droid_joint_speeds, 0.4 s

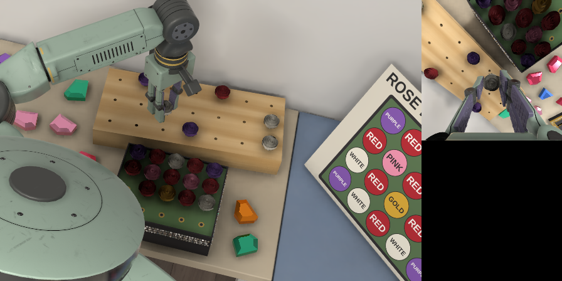R joints -74 109 75 103 68 100 76, 666 151 147, 1 0 -100, -95 32 -1, 31. Torso joints 534. Base. Camera -137 -300 1261, 56 23 -79, 54 -83 13

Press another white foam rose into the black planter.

[-0.39, 0.02, -0.32, 0.53, -0.25, 0.05, -0.16, 0.81, 0.001, 0.000, 0.000, 0.000]
